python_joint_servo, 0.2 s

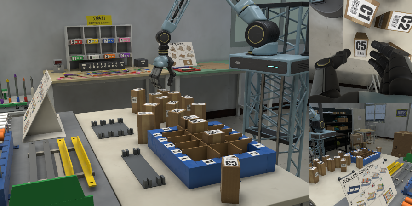R joints 84 39 27 120 -36 29 -20, 328 -488 168, 0 0 -100, 99 -16 0, 56, tips 0 -41 176, 30 38 178, 0 38 178, -30 38 178. Torso joints 586. Camera 1575 1032 548, -59 -77 -25, -79 61 -2
arm.servo_j([1.460, 0.682, 0.475, 2.090, -0.629, 0.513, -0.354])
arm.gripper.move(0.056)
arm.move_thumb(0.000, -0.041, 0.176)
arm.move_index(0.030, 0.038, 0.178)
arm.move_middle(0.000, 0.038, 0.178)
arm.move_ring(-0.030, 0.038, 0.178)
torso.move(0.586)

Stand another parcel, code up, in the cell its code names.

arm.servo_j([1.427, 0.718, 0.436, 2.085, -0.654, 0.474, -0.329])
arm.move_ring(-0.030, 0.039, 0.178)
